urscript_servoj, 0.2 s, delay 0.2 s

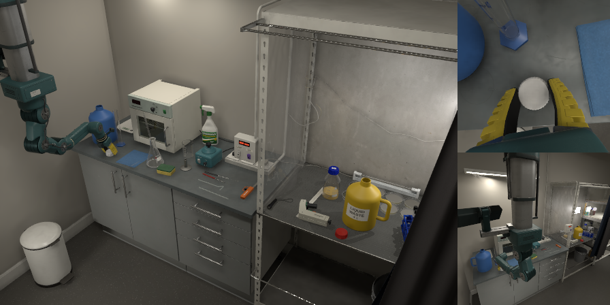R joints 72 -18 62 46 -4 -68 10, 69 -463 15, 5 -37 -93, -99 -14 0, 53. Torso joints 341. Base. Camera -1813 1051 1369, 47 -72 -51, -84 -54 -1
servoj([1.2605, -0.3162, 1.0786, 0.8080, -0.0712, -1.1907, 0.1789])
rq_move(108)
set_torso([0.341])
set_base([0.000, 0.000, 0.0000])

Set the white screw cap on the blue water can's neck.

servoj([1.2733, -0.3389, 1.1192, 0.8388, -0.0445, -1.2354, 0.1065])
rq_move(134)
